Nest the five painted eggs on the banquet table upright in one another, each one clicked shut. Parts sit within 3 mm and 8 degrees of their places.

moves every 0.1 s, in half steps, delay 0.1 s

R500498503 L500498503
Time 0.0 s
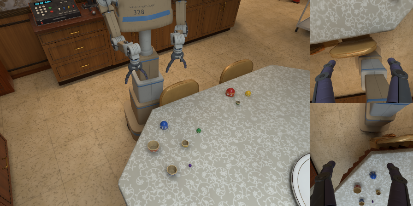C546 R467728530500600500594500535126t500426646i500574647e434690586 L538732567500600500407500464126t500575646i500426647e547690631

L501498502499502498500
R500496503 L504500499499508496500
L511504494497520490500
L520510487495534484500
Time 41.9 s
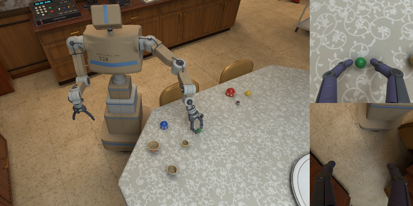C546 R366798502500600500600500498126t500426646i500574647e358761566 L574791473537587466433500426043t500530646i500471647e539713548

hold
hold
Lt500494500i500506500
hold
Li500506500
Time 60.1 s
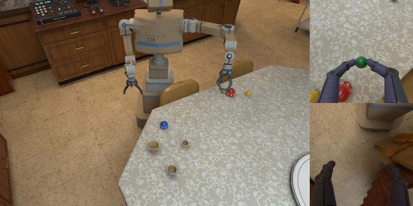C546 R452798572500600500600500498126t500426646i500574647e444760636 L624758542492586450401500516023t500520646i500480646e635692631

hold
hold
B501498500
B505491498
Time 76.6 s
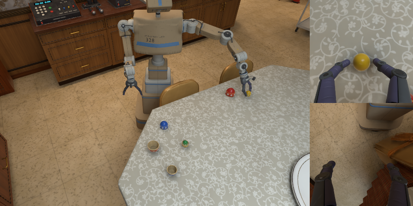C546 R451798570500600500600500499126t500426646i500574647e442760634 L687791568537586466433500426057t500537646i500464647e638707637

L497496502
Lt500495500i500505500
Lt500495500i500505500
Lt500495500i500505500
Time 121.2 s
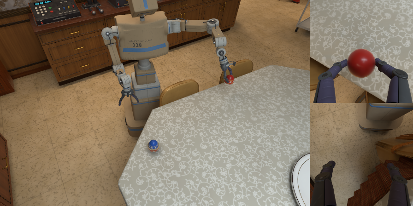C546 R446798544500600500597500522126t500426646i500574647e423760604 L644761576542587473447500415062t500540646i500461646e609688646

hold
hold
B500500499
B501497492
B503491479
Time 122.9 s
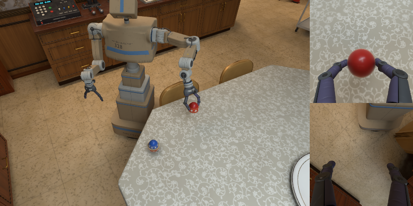C546 R371798556500600500597500477126t500426646i500574647e377761621 L563761498526587458415500447062t500540646i500461646e564688577

B509500482
B517501465
B525500450
B530500441
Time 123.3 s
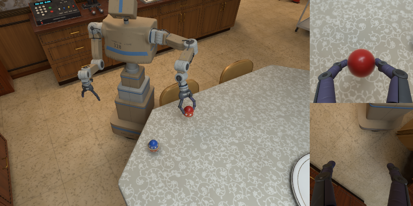C546 R365798558500600500596500471126t500426646i500574647e374760621 L552761488523587456412500453062t500540646i500461646e557688565

B532500437
B532500437
B527500446
B521500458
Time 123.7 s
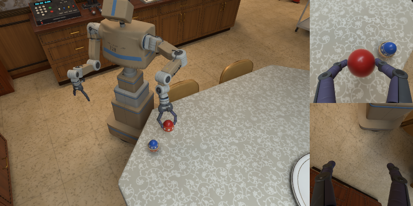C546 R345798560500600500589500454126t500426646i500574647e366760622 L516762457515587453405500470062t500540646i500461646e535688533

B512500476
hold
hold
hold
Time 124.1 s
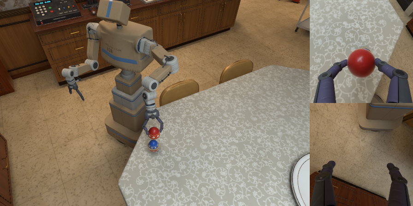C546 R336798564500600500585500447126t500426646i500574647e363761623 L498761446511587452402500478062t500540646i500461646e525688520

hold
R496500501
hold
hold
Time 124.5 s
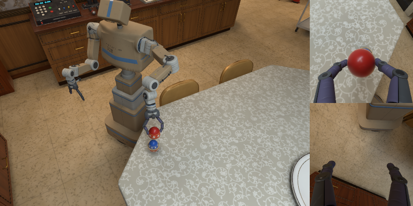C546 R336798564500600500585500447126t500426646i500574647e362760622 L498761446511587452402500478062t500540646i500461646e524688520

L508494527
L516494548
L520496557
L519500556
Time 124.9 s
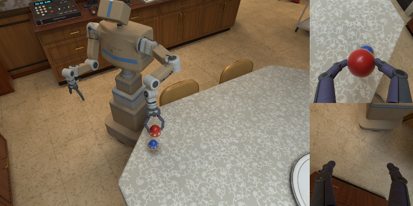C546 R336798564500600500585500447126t500426646i500574647e362760623 L500761451511587451402500478062t500540646i500461646e529688523

L512510539
L506520521
L502522506
L499516498
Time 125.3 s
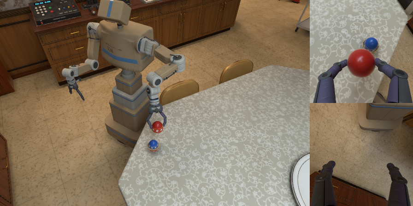C546 R336798564500600500585500447126t500426646i500574647e362760622 L503764459511587451402500478062t500540646i500461646e535691526

hold
L500498503
hold
L500496503
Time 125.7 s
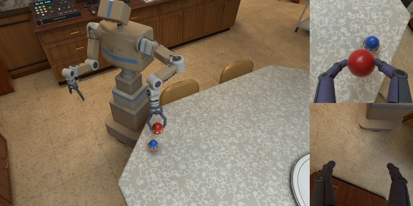C546 R336798564500600500585500447126t500426646i500574647e362760622 L503767459511587452402500478062t500540646i500461646e535692526

hold
hold
L497496502
hold
L497496502
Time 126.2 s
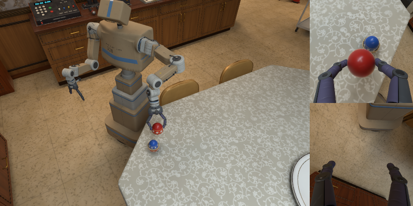C546 R336798564500600500585500447126t500426646i500574647e362760622 L503767458511587452402500478062t500540646i500461646e534692526

hold
hold
hold
L498496497
L495496486
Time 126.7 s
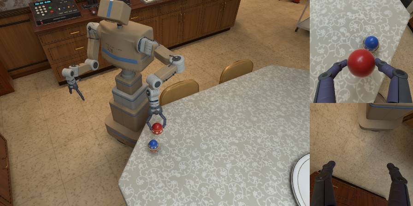C546 R336798564500600500585500447126t500426646i500574647e362760622 L503767458511587452402500478062t500540646i500461646e534691526

L491496474
L488496464
L485496456
L484496455
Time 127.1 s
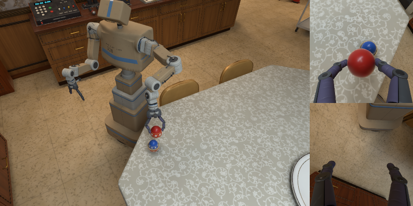C546 R336798564500600500585500447126t500426646i500574647e362760622 L501767451511587452402500478062t500540646i500461646e530691523

L485498454
L486502458
L489514466
L492528476
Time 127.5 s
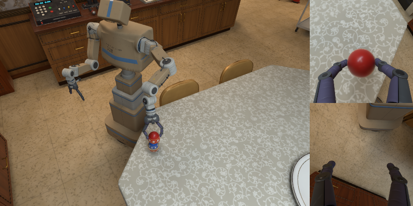C546 R336798564500600500585500447126t500426646i500574647e362760623 L498768441511587452402500478062t500540646i500461646e520691518

L496536488
L499538498
L500532503
L501522504
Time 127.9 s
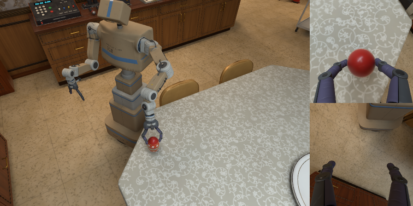C546 R336798564500600500585500447126t500426646i500574647e362761623 L497777438511587452402500478062t500540646i500461646e515695516

L501516504
L500514503
L500512503
L501516504
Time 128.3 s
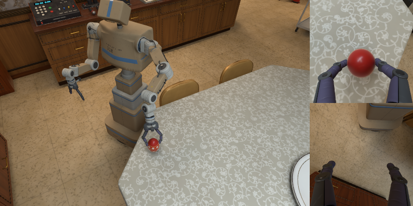C546 R336798564500600500585500447126t500426646i500574647e362760623 L497780438511586451403500478062t500539646i500460646e515697515

L501522504
L501524504
hold
L502522503
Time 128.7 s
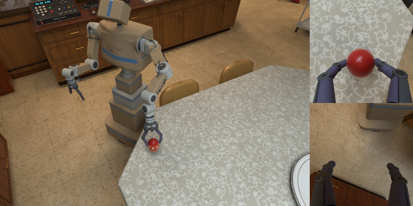C546 R336798564500600500585500447126t500426646i500574647e362760622 L497781438511586450403500478063t500538645i500459646e514698515

hold
hold
L504506505
L504492505
L502484503
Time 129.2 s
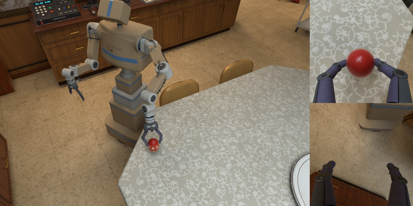C546 R336798564500600500585500447126t500426646i500574647e362760622 L496780438511586451402500478062t500538645i500459646e514698515

L502478503
L499476506
L499482506
hold
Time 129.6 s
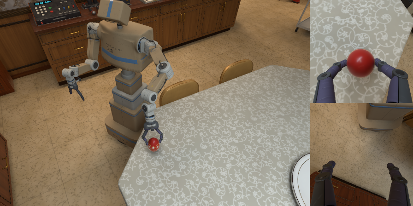C546 R336798564500600500585500447126t500426646i500574647e362761622 L497778438511587452402500478062t500538645i500459646e515696516

L498494504
L498494504
hold
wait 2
L501504504
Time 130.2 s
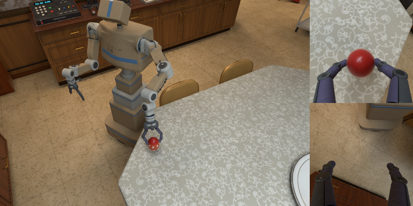C546 R336798564500600500585500447126t500426646i500574647e362761623 L497777438511587452402500478062t500538645i500459646e515696516

L501512504
L500510503
L500506503
hold
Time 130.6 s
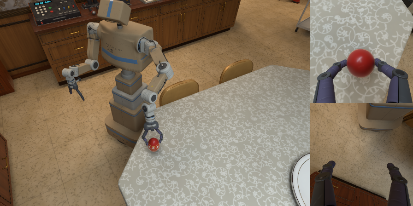C546 R336798564500600500585500447126t500426646i500574647e362761623 L497779438511587452402500478062t500538645i500459646e515697516

hold
hold
L498496504500498500500t500485497i500523496
L498496504500496500500t500501500i500501500
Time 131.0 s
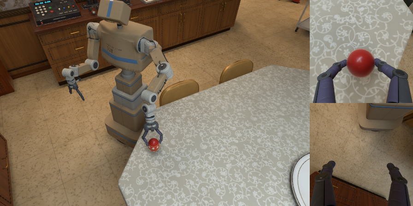C546 R336798564500600500585500447126t500426646i500574647e362761623 L497780438511587452403500478062t500538645i500459646e515697516

L498494504500496500500t500502500i500498500
L500494503500496500500t500504500i500496500
L500494503500494500500t500511500i500490500
L501490504t500520500i500481500
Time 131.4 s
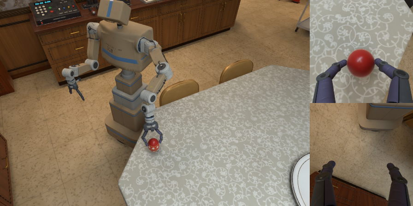C546 R336798564500600500585500447126t500426646i500574647e362760623 L497780438513587452403500475069t500542645i500456646e514697515

Re496498498 L501470504t500516500i500486500e494482499
L498446504t500509500i500492500
L499424506
L500408510
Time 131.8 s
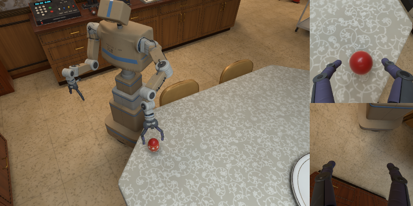C546 R336798564500600500585500447126t500426646i500574647e362761623 L497772438513587452404500473101t500559646i500441646e514694515

L495402524
L490406543500498500500
L487420562
L484438575e526462521
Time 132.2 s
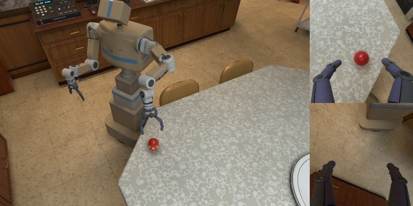C546 R336798564500600500585500447126t500426646i500574647e362761623 L495752444513587452404499473101t500559646i500441646e518685518

L486458571e515464516
L488474557e507470512
L494488532
L498496514502500499500
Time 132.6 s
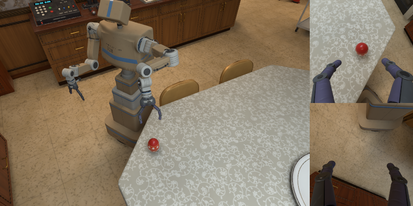C546 R336798564500600500585500447126t500426646i500574647e362760623 L493745457513586451404499473101t500559646i500441646e524678522

hold
hold
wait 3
L498498504
hold
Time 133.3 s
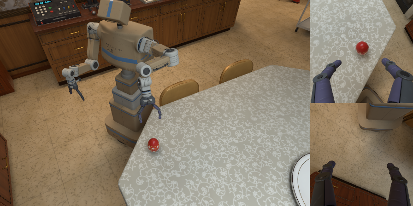C546 R336798564500600500585500447126t500426646i500574647e362760623 L493745457513587452404500473101t500559646i500441646e524677523

hold
hold
hold
hold
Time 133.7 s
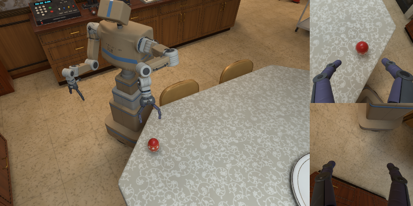C546 R336798564500600500585500447126t500426646i500574647e362760623 L492745458513587452404500473101t500559646i500441646e524677523

hold
hold
hold
hold
